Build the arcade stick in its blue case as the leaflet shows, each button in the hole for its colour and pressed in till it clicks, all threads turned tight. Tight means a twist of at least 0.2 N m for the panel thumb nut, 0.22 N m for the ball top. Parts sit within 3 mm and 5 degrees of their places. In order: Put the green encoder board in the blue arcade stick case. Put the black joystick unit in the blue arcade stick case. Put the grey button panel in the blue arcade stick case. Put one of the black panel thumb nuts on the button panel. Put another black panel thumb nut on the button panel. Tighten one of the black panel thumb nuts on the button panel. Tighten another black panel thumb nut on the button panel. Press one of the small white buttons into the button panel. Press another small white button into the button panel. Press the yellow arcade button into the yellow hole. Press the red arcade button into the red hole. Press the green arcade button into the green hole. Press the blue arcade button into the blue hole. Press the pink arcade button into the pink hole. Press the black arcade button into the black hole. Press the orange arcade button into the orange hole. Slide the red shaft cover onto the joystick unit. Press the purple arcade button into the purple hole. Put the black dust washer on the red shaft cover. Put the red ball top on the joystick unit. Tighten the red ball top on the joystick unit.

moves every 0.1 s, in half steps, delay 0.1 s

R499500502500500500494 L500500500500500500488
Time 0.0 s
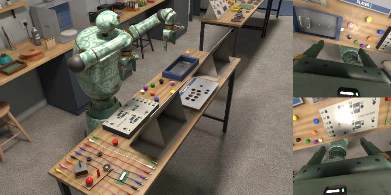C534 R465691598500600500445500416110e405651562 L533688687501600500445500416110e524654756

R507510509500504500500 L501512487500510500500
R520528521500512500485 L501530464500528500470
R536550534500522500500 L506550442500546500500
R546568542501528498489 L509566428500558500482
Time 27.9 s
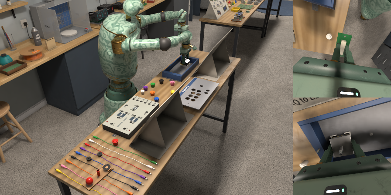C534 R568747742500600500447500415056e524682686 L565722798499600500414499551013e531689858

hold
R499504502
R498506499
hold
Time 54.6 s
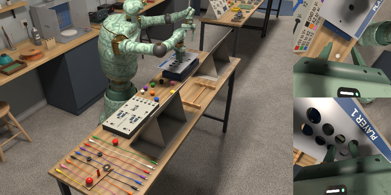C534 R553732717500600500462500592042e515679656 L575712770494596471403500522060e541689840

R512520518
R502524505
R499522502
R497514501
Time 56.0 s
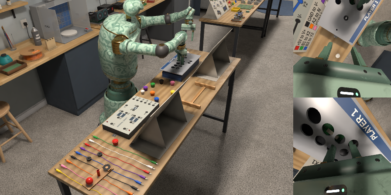C534 R556739722500600500461500592042e518683662 L575712770493596471403500522060e541689840

R498508499
R498508499
R498506499
R498506499
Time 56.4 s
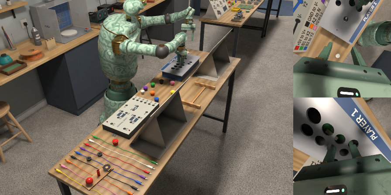C534 R556742723500600500461500592042e518685662 L575712770493596471403500522060e541689840

R498506499
R498506499
R498504499
R498504499
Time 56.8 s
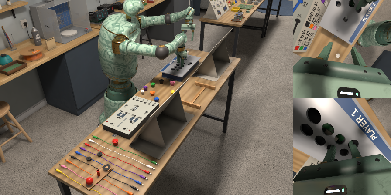C534 R556744723500600500461500592042e518686662 L575712770493596471403500522060e541689840

R498504499
R498496499500500500500
hold
hold
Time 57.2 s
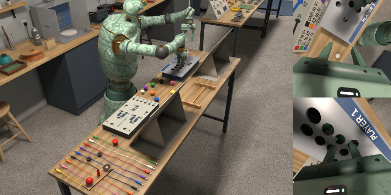C534 R556744723500600500461500592042e518686662 L575712770493596471403500522060e541689840

hold
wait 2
R498498499500500500514
hold
L498498499500500500497
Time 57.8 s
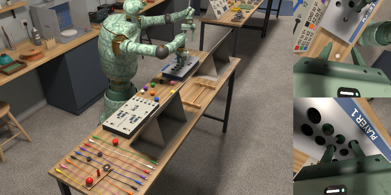C534 R556744722500600500461500592056e518686662 L575712770494596471403500522060e541689840

R500486494500500500497 L497504486503498499500
R499464482 L493514465505492498496
R498456462500484500500 L490524440510486497500
R496464436500460500490 L486532421513482499496
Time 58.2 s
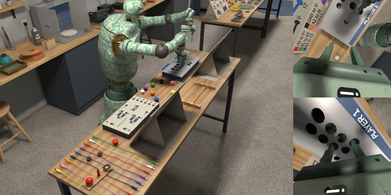C534 R556739721501600500459500591056e518684660 L575715766495596474402500518053e541690838

R492476402497438501500 L484534410516482498500
R492484391497424501500 L481536402516482498496
R498492398497422501500 L484540412516480498500
R499496400497424501493 L486540417513480499493e507504406
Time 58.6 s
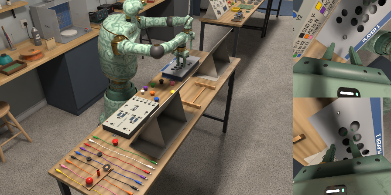C534 R555735701501600500423501564045e510677648 L571723746499599485400500505045e546689821

R497498393500426500500 L484538412513482499500
R496498391500426500500 L482540411515482500500
R496498402498434499500 L485536419513482499500
R496498419497444501500 L488530433511484500500
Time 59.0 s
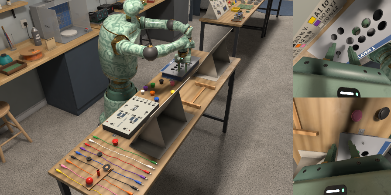C534 R555735679501600501401501514038e500674636 L568732728500600496400500491038e546689800

R498498445497462501500 L490520455506490500500
R499498476500482500500
L499500497
hold
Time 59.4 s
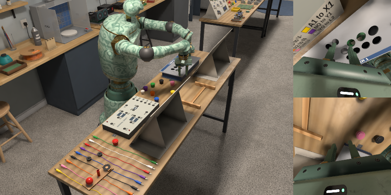C534 R554735670500600501400500491038e494673631 L567735720500600500401500484038e543689788

hold
B499497498
B497489492
B493479484
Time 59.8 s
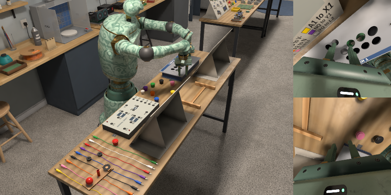C534 R554735669500600500400500491038e493673630 L566735719500600500401500485038e543689787

B490469477
B488462472
B486457469
B486456468
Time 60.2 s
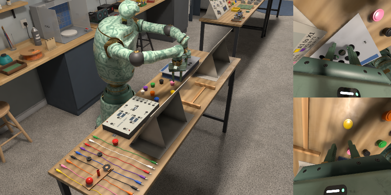C534 R540735647500600500400500499038e479673615 L556735695500600500400500492038e538689768

B486457469
B487461471
B490468476
B493477483
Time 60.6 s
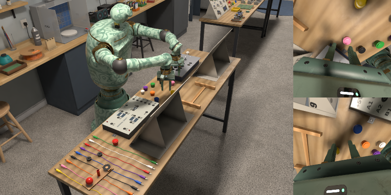C534 R520735621501600501400500508038e456673595 L540735668500600500400500501038e530689742

B496487491
B498492495
B499488492
B498477485
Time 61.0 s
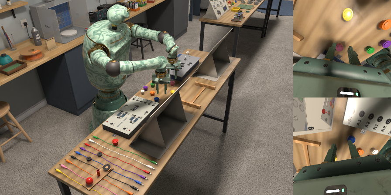C534 R514734614500600500401500511038e447673588 L536735660500600500400500504038e526689732

R496502494500500500500 B496466478
B495457472
B494453469
B494452469
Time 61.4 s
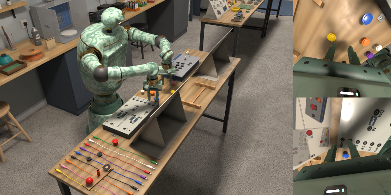C534 R498735592500600500402500518038e432673574 L523735637500600500401500511038e519689713

B495454470
B495459473
B496467478
B498477485
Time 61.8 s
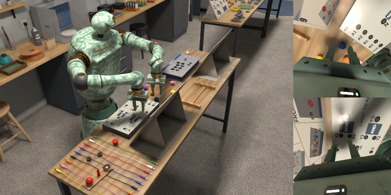C534 R477735569500600500403500526038e409673555 L506735611500600500402500520038e508689686

B499489493
B500491494
B501481487
B502468479
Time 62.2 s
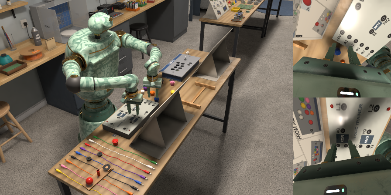C534 R471734562500600500404500529038e401673549 L501735604500600500403500522038e504689676

B503457472
B504450467
B503448465
B503450466
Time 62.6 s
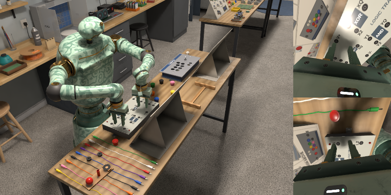C534 R449735538500600500407500537038e381673533 L483735577500600500405500531038e494689652

B503457471
B502467478
B501479486
B501489493
